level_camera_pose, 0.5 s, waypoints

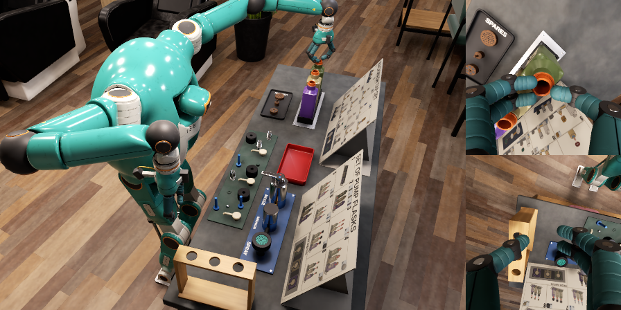R -147 774 629, 0 100 0, 5 0 100, 36, tips 0 -27 145, 12 26 147, -12 26 147. L 380 871 1529, 0 100 1, 94 0 34, 15, tips 0 17 129, 12 -15 130, -12 -15 131. Base. Camera 1866, 0 69 73, 100 0 0
R463693407500600500505500600036t500500500i500500500m500500500 L595718632500600501594500534015t500500500i500500500m500500500 B500500500

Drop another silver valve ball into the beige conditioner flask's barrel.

L588712622500600501600500506014
